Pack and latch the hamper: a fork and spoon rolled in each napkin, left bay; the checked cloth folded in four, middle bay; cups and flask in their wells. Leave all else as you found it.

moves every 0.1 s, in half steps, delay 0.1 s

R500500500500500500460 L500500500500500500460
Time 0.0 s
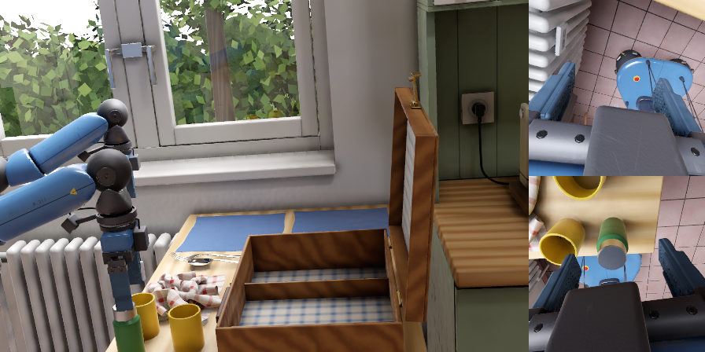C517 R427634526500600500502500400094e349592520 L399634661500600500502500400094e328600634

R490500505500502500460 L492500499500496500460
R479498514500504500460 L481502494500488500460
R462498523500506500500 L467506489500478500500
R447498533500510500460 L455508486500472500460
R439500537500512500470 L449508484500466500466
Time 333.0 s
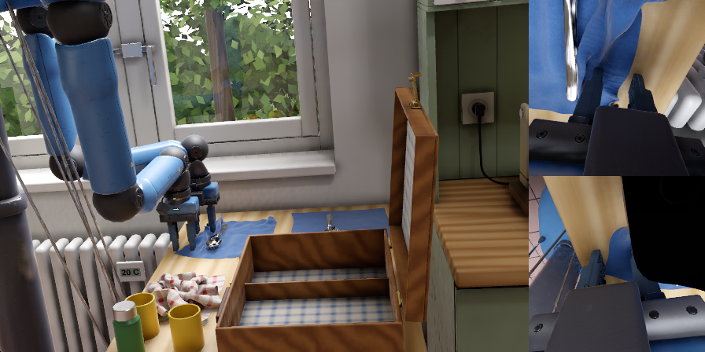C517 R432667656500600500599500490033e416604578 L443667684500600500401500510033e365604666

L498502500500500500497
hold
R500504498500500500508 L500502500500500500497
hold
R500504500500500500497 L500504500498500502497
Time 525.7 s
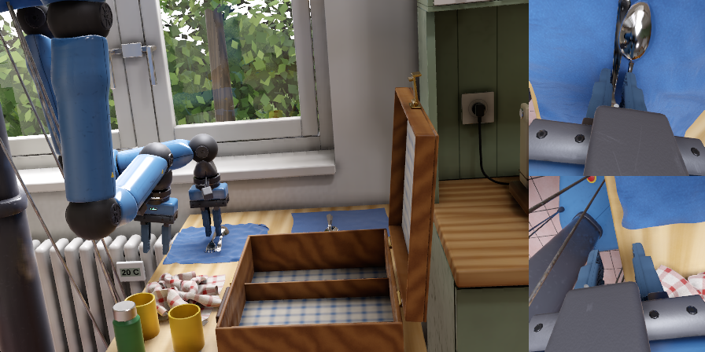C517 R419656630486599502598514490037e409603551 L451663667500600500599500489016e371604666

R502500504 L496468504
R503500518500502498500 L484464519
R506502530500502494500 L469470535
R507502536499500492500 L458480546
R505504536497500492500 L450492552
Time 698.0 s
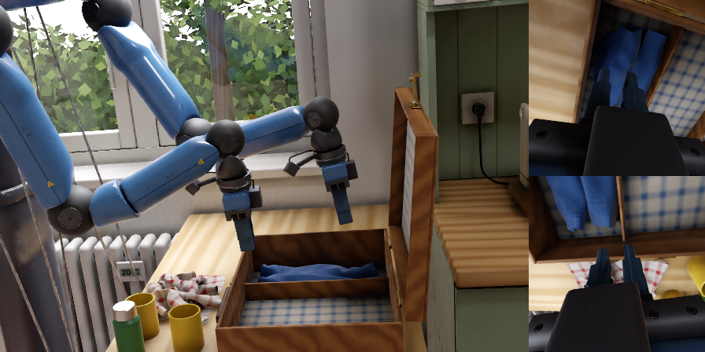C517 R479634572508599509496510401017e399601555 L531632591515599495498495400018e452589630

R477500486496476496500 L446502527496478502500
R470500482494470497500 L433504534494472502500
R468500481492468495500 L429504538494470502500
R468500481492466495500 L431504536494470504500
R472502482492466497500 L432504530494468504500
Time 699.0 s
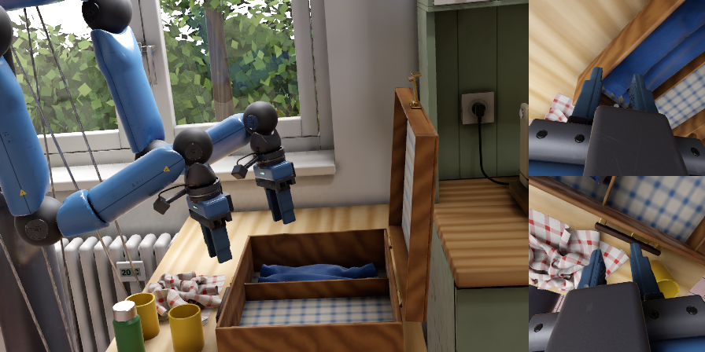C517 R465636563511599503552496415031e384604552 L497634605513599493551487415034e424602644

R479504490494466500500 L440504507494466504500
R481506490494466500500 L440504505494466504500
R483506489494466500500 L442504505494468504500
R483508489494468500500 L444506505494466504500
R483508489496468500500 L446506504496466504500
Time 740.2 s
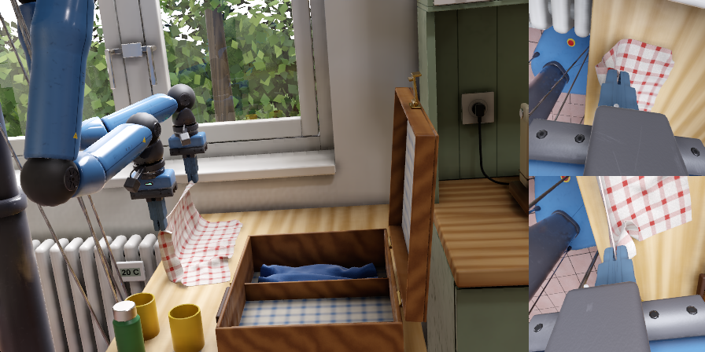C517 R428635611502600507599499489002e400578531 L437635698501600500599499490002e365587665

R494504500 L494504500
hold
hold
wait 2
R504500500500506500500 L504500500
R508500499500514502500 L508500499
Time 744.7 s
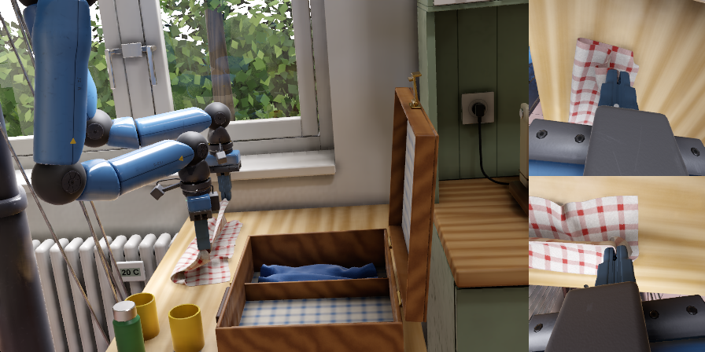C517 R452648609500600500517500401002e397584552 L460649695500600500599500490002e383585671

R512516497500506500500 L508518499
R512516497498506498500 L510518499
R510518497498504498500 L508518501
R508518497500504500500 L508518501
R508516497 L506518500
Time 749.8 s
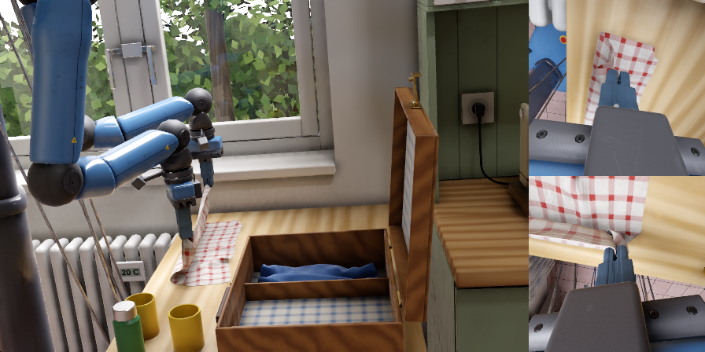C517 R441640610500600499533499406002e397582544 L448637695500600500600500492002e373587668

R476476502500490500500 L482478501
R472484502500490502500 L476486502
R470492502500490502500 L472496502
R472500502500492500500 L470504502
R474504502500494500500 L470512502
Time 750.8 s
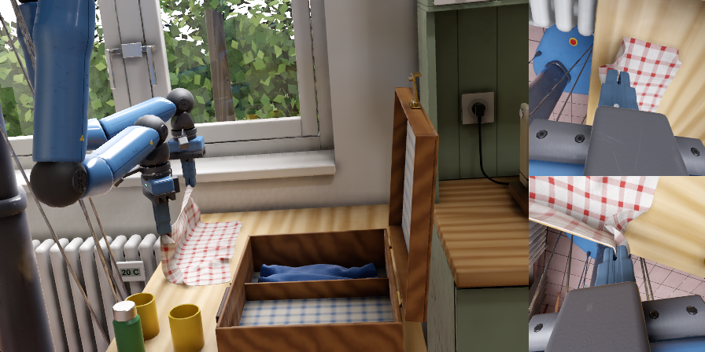C517 R429637611500600499544499410002e401580537 L436637696500600500600500490002e363587664

R500502500
hold
hold
hold
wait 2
R502496500502506500500 L502498500
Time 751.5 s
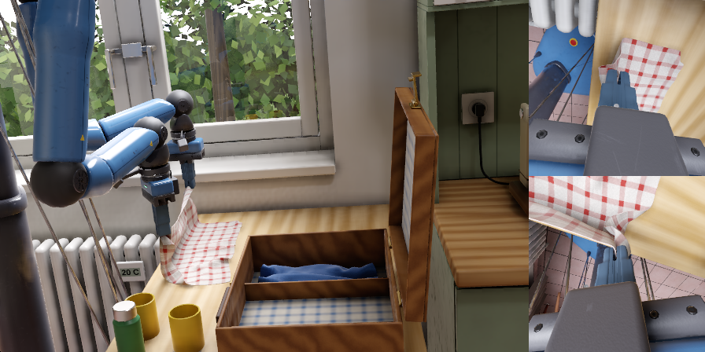C517 R429638611500600499544499410002e401580537 L435638696500600500600500490002e362587664

R504492500502516498500 L504496500500502500500
R508488499502524498500 L506494500
R512486501504530498500 L508494499
R512486501506534496500 L508492499
R512486501504534496500 L508492499
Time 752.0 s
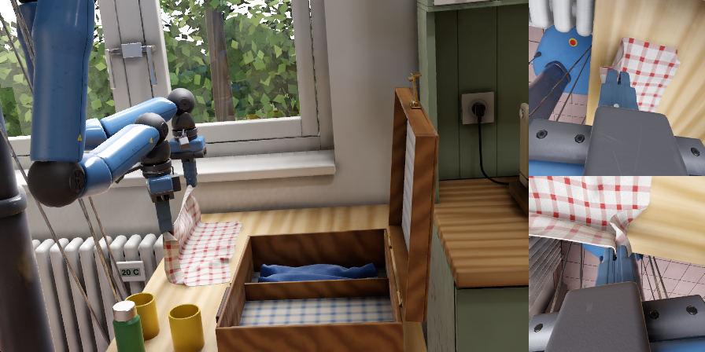C517 R431635612502600502525501403002e400580537 L437637696500600500599500489002e364587665

R512486499504534498500 L508492499
R510486499504534498500 L508494499
R510488499504534498500 L508492499
R510488499504534498500 L508492499
R510486499506534498500 L508492501
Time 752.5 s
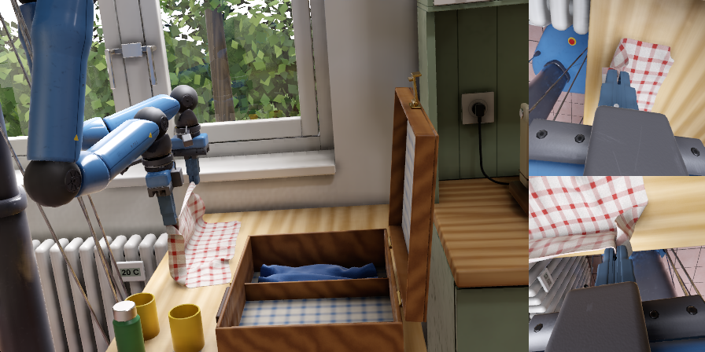C517 R434632612505600504493505400002e399580536 L439635696500600500599500489002e366587666

R510488499506534500500 L506494501
R510490499504534500500 L506494500
R510488499504534500500 L506494500
R508488499504534500500 L506492501
R508490499504534500500 L504492502
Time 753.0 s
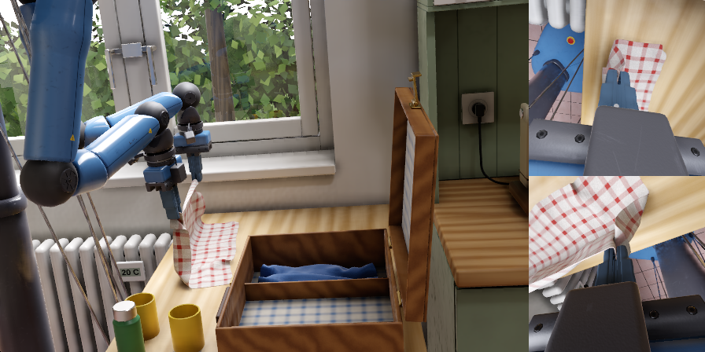C517 R437629612508599508461510408002e397579536 L441633696500600500599500489002e367587666

R508490499504534500500 L506494501
R510490497504534500500 L506494501
R510490497504534500500 L506494501
R508490497504532500500 L504494502
R506492498502526500500 L502496504
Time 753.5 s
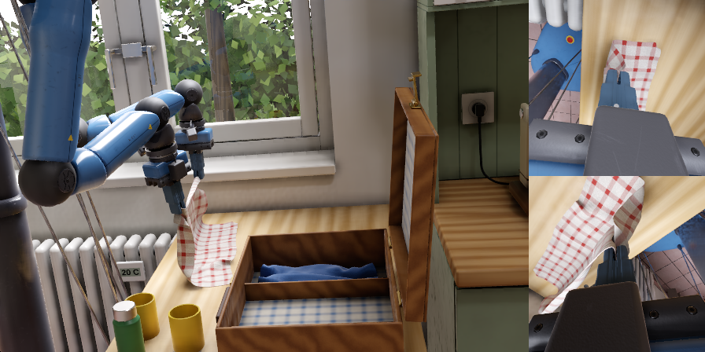C517 R440626612511599510435514426002e396579537 L443631695500600500599500489002e369587667

R504496496500518502500 L502496504
hold
R500500496500502500500
hold
hold
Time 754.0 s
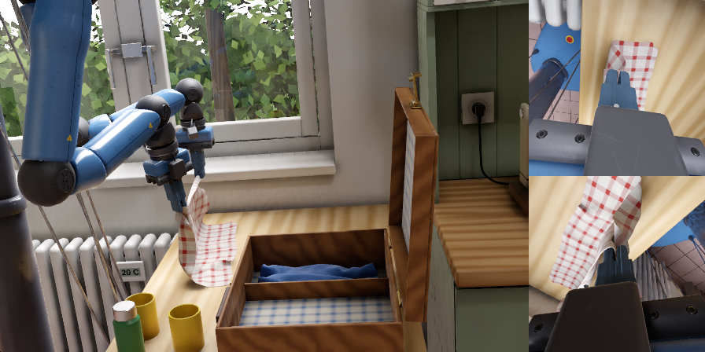C517 R440625613511599511427515433002e396579537 L443631695500600500599500489002e370587667

hold
hold
R498504494496494500500 L496502502
R495508492494486500500 L492504501
R493510493492476499500 L488506501502498502500
R491514491490468499500 L486506499502496502500
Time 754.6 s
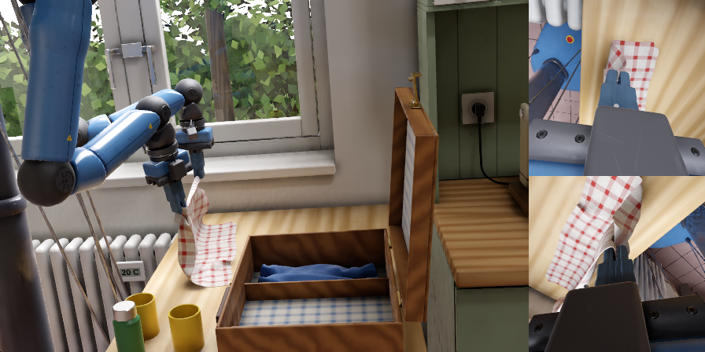C517 R440626612510599510431514430002e396579537 L443631695500600500599500489002e369587667

R489516491490466501500 L486506499500496500500
R489514491490466503500 L486508499500496500500
R489514491492464503500 L484510499
R489516491492464503500 L484508497502496500500
R489516491492466503500 L486508497502496500500
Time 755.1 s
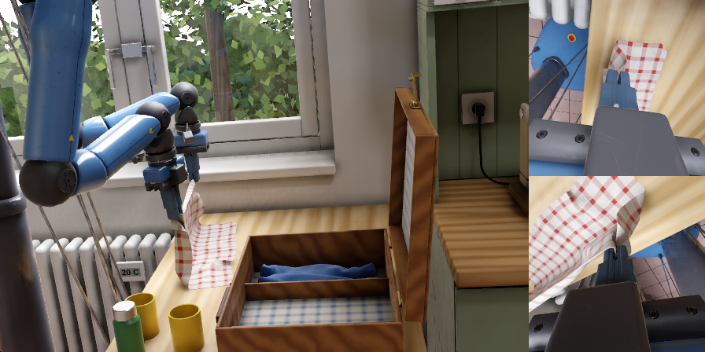C517 R437629611507600506456508411002e397579537 L439633694500600500600500492002e366587666

R489516493494466502500 L486508497500496500500
R489516491494464502500 L484510497500496500500
R489516491494464502500 L484510497502494500500
R489516493494464502500 L486510497
R489516493494464502500 L486510497500496500500
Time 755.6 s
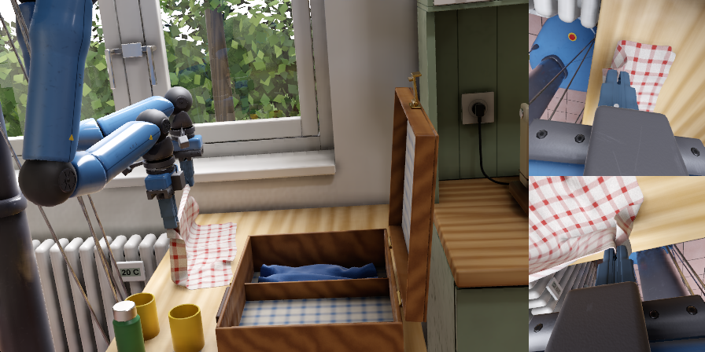C517 R435634609504600502486503401002e397579536 L435636693500600501600500497002e361587664

R489516493494464504500 L486508497500494500500
R492514495496466504500 L486508497500494500500
R494510497498474502500 L490508497
R494508497498482502500 L494506499500498500500
L496502498
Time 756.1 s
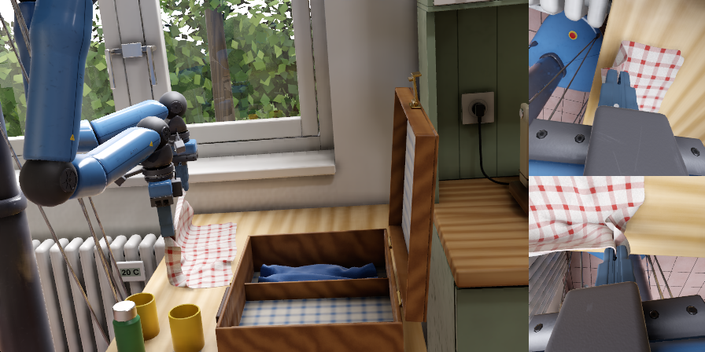C517 R432638607501600499517499401002e397579535 L431638692500600501600500501002e358586662

hold
hold
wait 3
R504502500 L504504500
R508508499 L508508499
R514512499500502500500 L512512501
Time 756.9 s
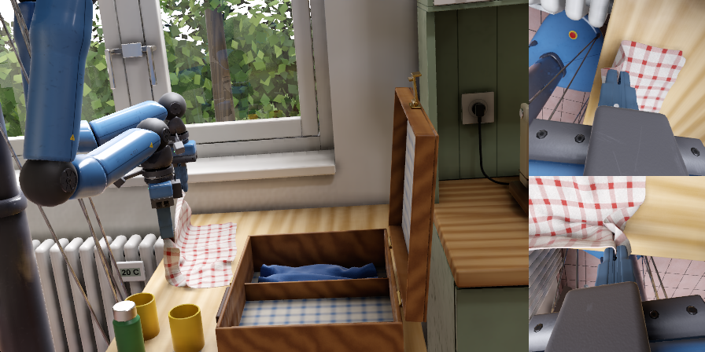C517 R432638607500600499520499402002e397579536 L431639692500600501600500501002e357586662

R518516499500504500500 L516514501
R518516500502504500500 L518516499
R518516500502504500500 L518516499
R518516499500504500500 L518516499
R518516500500504500500 L518516500
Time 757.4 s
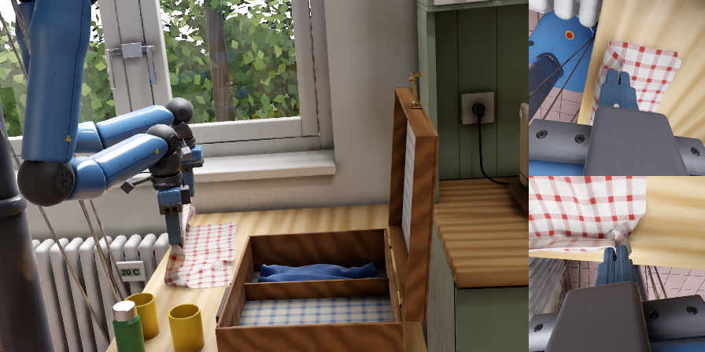C517 R437643607500600500517500401002e395580539 L435643692500600501600500501002e361587664

R516516501500504500500 L518518500
R518516500500504500500 L518518500
R518516500500504500500 L518516499
R518516500500504500500 L518516499
R518516500500504500500 L518516500
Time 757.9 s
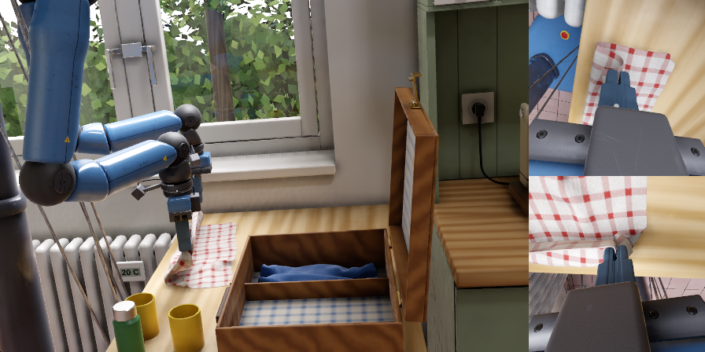C517 R441647607500600500513500401002e394581543 L440648692500600501600500501002e365587665

R518516500500504498500 L516516501498498500500
R518516499500504498500 L516516501
R518516499500504500500 L518516500500500500500
R516516501500504500500 L518516500
R516516501500504500500 L516516501
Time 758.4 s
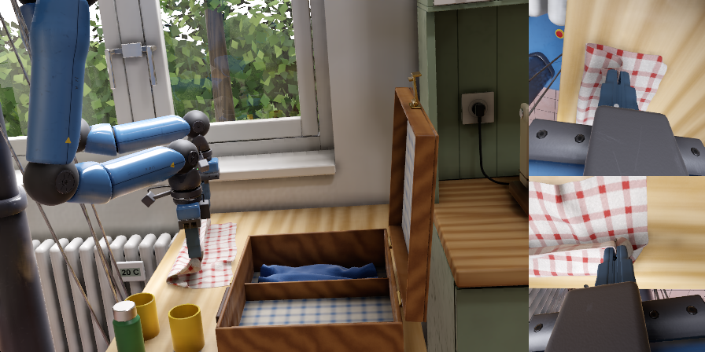C517 R446652607500600500510500400002e395582547 L445652692500600500600500502002e370587667

R514512499 L514512501
R508508499500502500500 L508508501
L504504500
hold
R500498500 L500498500
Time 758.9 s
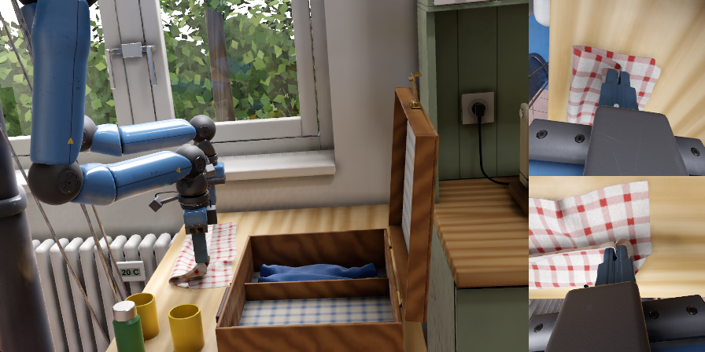C517 R449655607500600500507500400002e395583550 L448656692500600500600500502002e373587668

hold
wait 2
R504502500 L502502500
R506506498 L504506500
R508510497500502500500 L508508499
R510512499 L512510499
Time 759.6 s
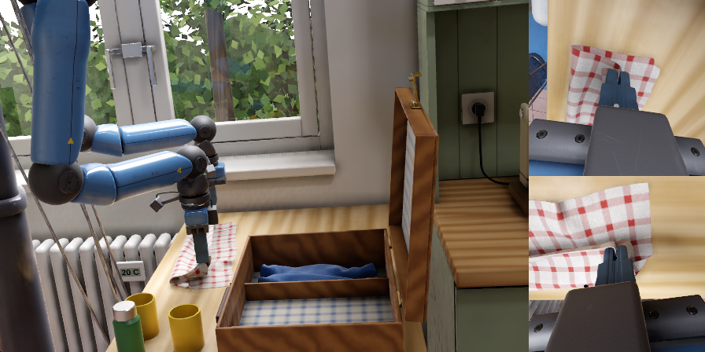C517 R450655607500600500507500400002e395583550 L449656692500600500600500502002e374587668

R512512499 L512512501
R514510497500502500500 L512512501
R514510497 L512512499
R512510499 L512510499
R512510499498502498500 L514510501
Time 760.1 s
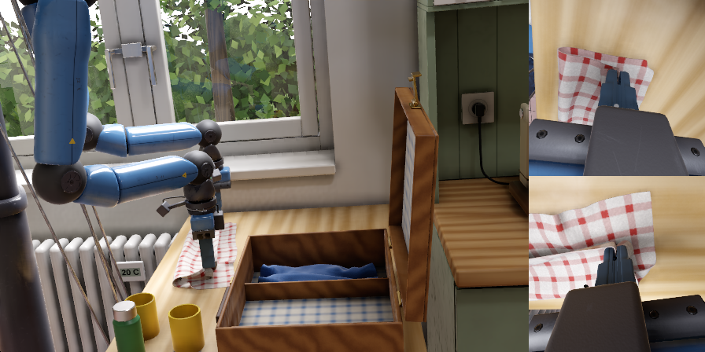C517 R453659607500600500506500400002e396584553 L452659692499600500600501502002e377586669

R514510497 L514510501
R514510497500502500500 L514510501
R512510499 L514510501
R514510499500502500500 L512510501
R514508499 L512508501
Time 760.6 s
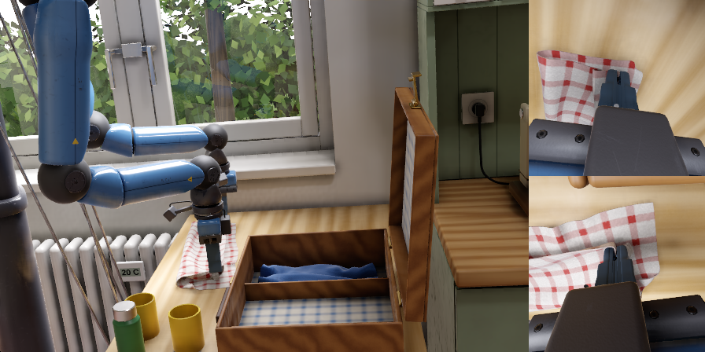C517 R457662606500600500504500400002e398585556 L456662692500600500600500502002e381585670

R510506499 L510506501
R506504500500502500500 L506504501
L502502500
L502500500
hold
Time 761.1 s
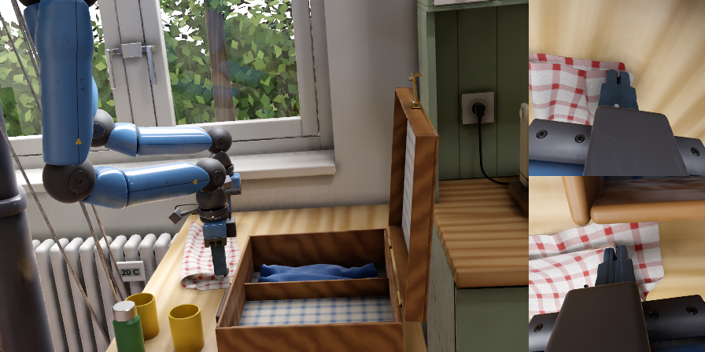C517 R459663607500600500503500400002e399585557 L458664692500600500600500502002e384585671

hold
hold
R502500498 L502500502
L504500502
L508500499500498500500
R502500500 L510500499
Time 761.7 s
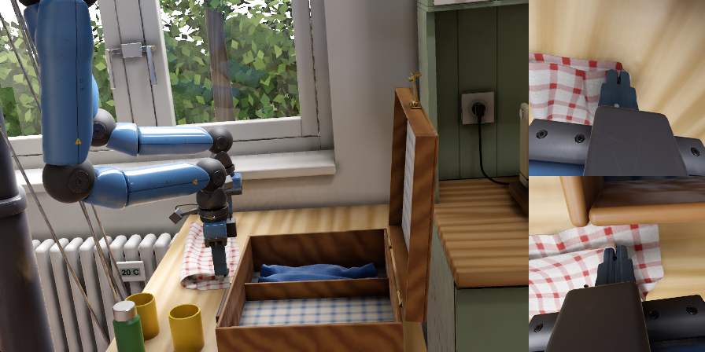C517 R460663606500600500503500400002e399585558 L459664692500600500600500502002e385585671

R502502500498500498500 L512500501500498500500
R502502498 L512500501
R502500498 L512502499502498500500
R504500498 L512500499502496500500
L510500501
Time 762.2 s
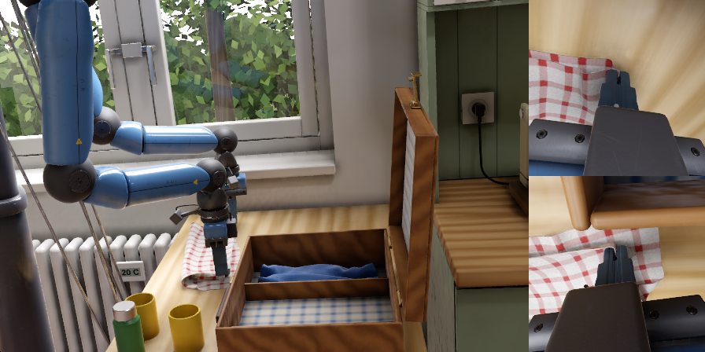C517 R460664606501600500503499400002e399585558 L462665691500600500600500504002e388584672

L506500501
hold
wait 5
R500500500500500500532 L500500500500500500528
hold
hold
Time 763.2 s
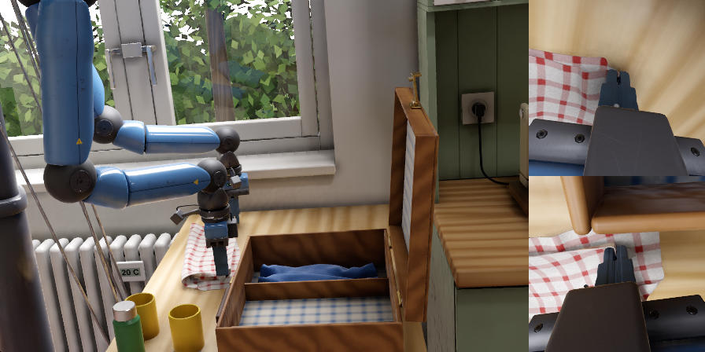C517 R460664606501600500503500400002e400585558 L464665691500600500600500505002e390584672

hold
hold
hold
hold
hold
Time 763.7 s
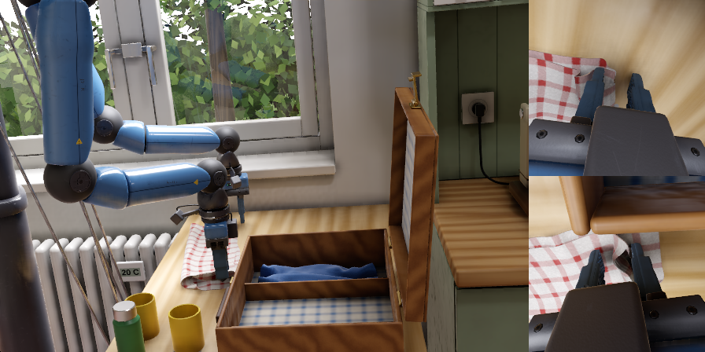C517 R460664606501600500503499400034e400585558 L464665691500600500600500505030e390584672

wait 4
R498484498500498500500 L500486500
R498466494 L502472502500504498500
R495448490500496502500 L500464502500510498500
R495436486500492502500 L498462502500516500500
R499440484500492500500 L496470502500526500500
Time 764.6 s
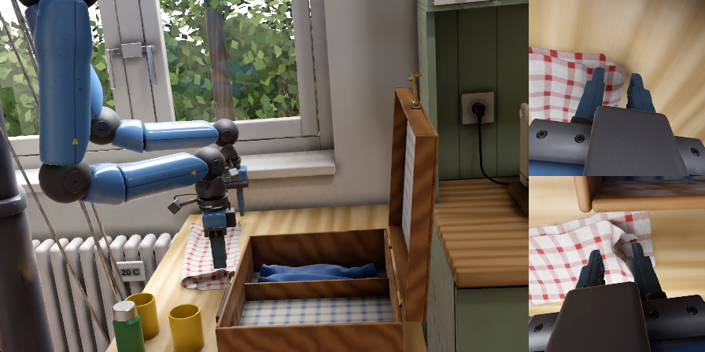C517 R460655605500600500506500400034e398585557 L464659692501600500600499500030e388584672

R501452484500492500500 L492480503500532500500
R501462486500492500500 L490488503500534502500
R503468488500492500500 L490490503500534502500
R503474488500494500500 L488492501500534500500
R503478488500494500500 L488494501500534500500
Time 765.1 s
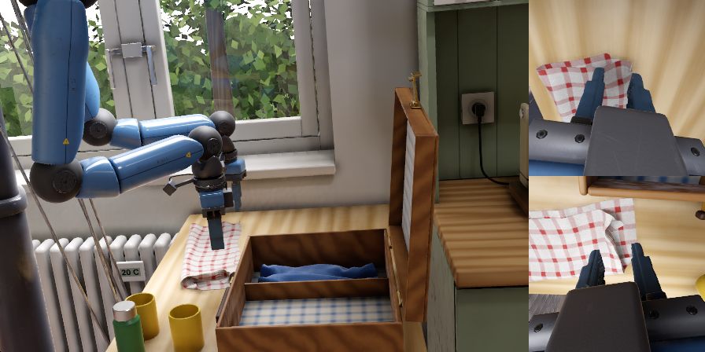C517 R460643601500600500514500401034e394584556 L462654693500600500595500470030e386585671

R503480488500494500500 L488496501500534500500
R503482488500494500500 L488494503500534500500
R505484488498494500500 L488496503500534500500
R505484486498492500500 L490498501500534500500
R507486485500492500500 L490500501500534500500
